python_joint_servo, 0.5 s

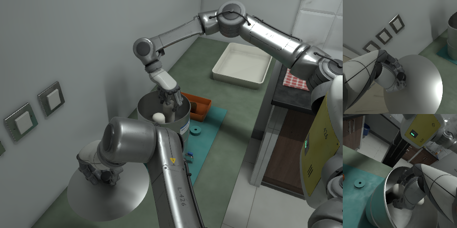R joints 99 49 -113 65 -31 93 45, 615 -184 1105, 1 1 -100, -91 41 -1, 49, tips 13 18 134, 25 83 135, 6 84 135, -11 44 66. L joints 73 78 -52 121 77 -72 46, 637 271 1219, 0 0 -100, -96 30 0, 22, tips 15 -30 134, 26 -68 135, 7 -68 135, -11 -63 131. Torso joints 783. Base. Camera 371 621 1775, 21 -73 -65, -96 -28 1
right.servo_j([1.736, 0.847, -1.979, 1.134, -0.541, 1.628, 0.782])
right.gripper.move(0.049)
right.move_thumb(0.013, 0.018, 0.134)
right.move_index(0.025, 0.083, 0.135)
right.move_middle(0.006, 0.084, 0.135)
right.move_ring(-0.011, 0.044, 0.066)
left.servo_j([1.272, 1.354, -0.909, 2.105, 1.349, -1.262, 0.799])
left.gripper.move(0.022)
left.move_thumb(0.015, -0.030, 0.134)
left.move_index(0.026, -0.068, 0.135)
left.move_middle(0.007, -0.068, 0.135)
left.move_ring(-0.011, -0.063, 0.131)
torso.move(0.783)
base.move(0.000, 0.000, 0.000)

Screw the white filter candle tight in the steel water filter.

right.servo_j([1.830, 0.686, -1.998, 1.117, -0.946, 1.860, 0.015])
right.gripper.move(0.045)
right.move_thumb(0.014, 0.021, 0.134)
right.move_index(0.025, 0.080, 0.135)
right.move_middle(0.007, 0.080, 0.135)
right.move_ring(-0.011, 0.044, 0.071)
left.servo_j([1.274, 1.354, -0.909, 2.105, 1.351, -1.263, 0.799])
left.gripper.move(0.007)
left.move_thumb(0.011, -0.048, 0.129)
left.move_index(0.023, -0.057, 0.132)
left.move_middle(0.007, -0.063, 0.133)
left.move_ring(-0.011, -0.064, 0.131)
